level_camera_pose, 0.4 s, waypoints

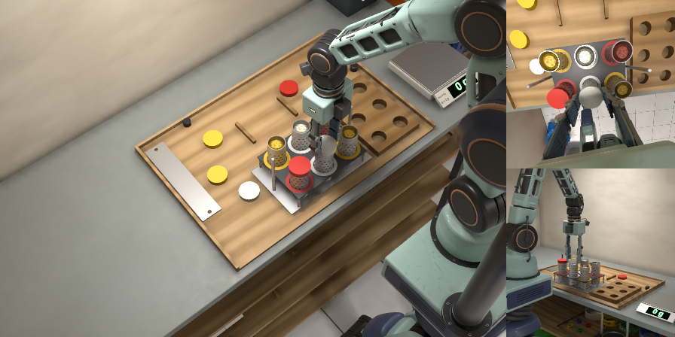R 107 1130 833, 1 100 -1, 70 0 71, 49. Base. Camera 1286, -4 83 56, 100 5 0
R527782458501600499570500571049 B500500500

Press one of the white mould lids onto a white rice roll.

R527787458501600500570499572037
